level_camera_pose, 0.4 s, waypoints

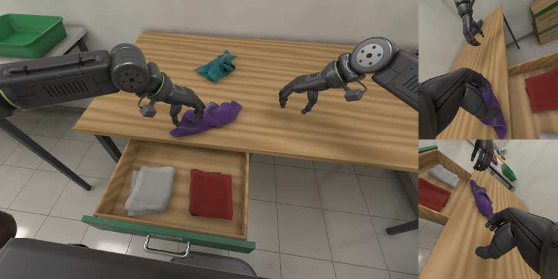R 240 392 401, -1 100 0, -88 -1 47, 45, tips 13 10 104, 18 68 105, 3 68 105, -10 68 102, -23 70 92. L -59 392 352, -1 100 0, -92 0 -38, 44, tips 13 -11 105, 18 -68 105, 4 -68 105, -10 -68 103, -23 -70 92. Base. Head 8 54. Camera 1321, 0 81 59, 100 0 0
R560598350499600500412499547045t500500500i500500500m500500500r500500500l500500500 L485598338499600500408500462044t500500500i500500500m500500500r500500500l500500500 B500500500 E500500

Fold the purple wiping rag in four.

R559599352500600500412500547045 L484599340500600500408500462044 B570553503
